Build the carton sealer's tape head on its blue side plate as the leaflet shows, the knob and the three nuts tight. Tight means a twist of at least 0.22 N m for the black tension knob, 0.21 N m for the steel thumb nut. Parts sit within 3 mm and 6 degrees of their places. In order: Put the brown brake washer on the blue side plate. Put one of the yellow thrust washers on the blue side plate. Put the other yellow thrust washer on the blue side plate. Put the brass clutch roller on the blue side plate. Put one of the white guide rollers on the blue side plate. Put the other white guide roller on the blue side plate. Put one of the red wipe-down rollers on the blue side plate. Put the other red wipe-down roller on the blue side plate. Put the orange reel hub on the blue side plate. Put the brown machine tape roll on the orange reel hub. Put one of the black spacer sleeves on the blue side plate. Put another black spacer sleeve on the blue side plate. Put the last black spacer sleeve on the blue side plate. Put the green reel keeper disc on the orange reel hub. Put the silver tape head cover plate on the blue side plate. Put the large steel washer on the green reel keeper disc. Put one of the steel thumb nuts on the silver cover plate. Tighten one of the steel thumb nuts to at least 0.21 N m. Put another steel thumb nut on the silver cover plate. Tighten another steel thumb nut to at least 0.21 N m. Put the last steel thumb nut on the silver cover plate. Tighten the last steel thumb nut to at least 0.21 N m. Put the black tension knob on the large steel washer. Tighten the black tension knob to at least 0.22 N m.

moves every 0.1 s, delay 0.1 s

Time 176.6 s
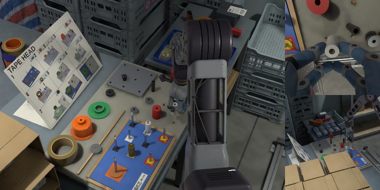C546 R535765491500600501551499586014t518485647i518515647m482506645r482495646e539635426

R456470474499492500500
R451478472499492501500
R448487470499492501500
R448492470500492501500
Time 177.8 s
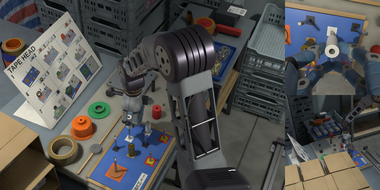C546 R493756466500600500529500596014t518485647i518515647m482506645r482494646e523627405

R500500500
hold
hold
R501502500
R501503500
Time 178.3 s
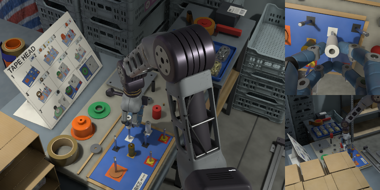C546 R493756466500600500529500596014t518485647i518515647m482506645r482494646e523627405

R500504500
R500504500
R500505500
R500504500
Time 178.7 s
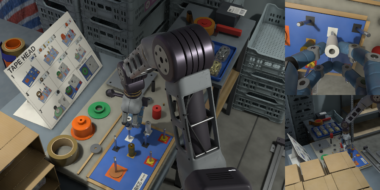C546 R493758466500600500529500596014t518485647i518515647m482506645r482494646e523628406

R500504500
R500504500
R500505500
R500504500
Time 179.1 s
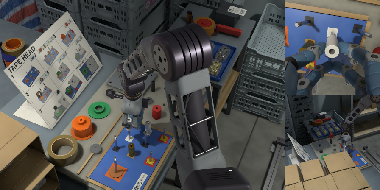C546 R493760466500600500529500596014t518485647i518515647m482506646r482494646e522628407

hold
hold
hold
R500505500
R500510500
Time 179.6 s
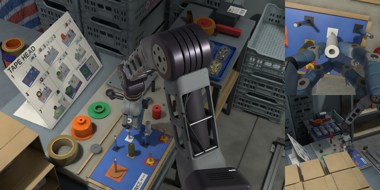C546 R493760466500600500529500596014t518485647i518515647m482506645r482494646e522628408

R500516500
R500519500
R500520500
R500518500
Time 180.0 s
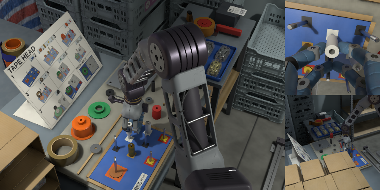C546 R493766466500600500529500596014t518485647i518515647m482506645r482494646e520631412

R500515500
R500512500
R500508500
R500505500
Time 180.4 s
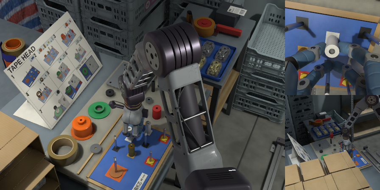C546 R493773466500600500529500596014t518485647i518515647m482506646r482494646e518633416

R500502500
R500501500
hold
hold
Rt500505498i500493498m500495498r500505498
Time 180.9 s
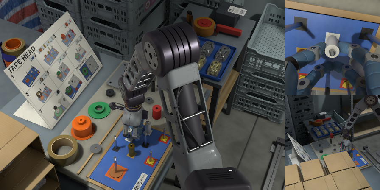C546 R493774466500600500529500596014t518485647i518515647m482506645r482494646e517634417

Rt501500500i500499500m500499500r500501500
Rt500499500i500501500m500501500r500499500
R500500500t500499500
Rt500499500i500501500m500501500r500499500
Rt500499500
Rt500495500i500505500m500505500r500495500
Rt500492499i500508499m500513500r500487500
